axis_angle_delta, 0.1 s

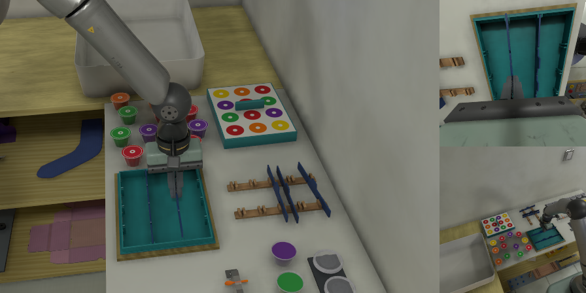R 533 -16 52, 0 0 -100, -100 0 0, 2. Camera 471 -909 843, 14 79 -60, 99 -17 1

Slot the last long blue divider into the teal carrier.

position: 0.0 0.0 -0.7; gripper: 0.0
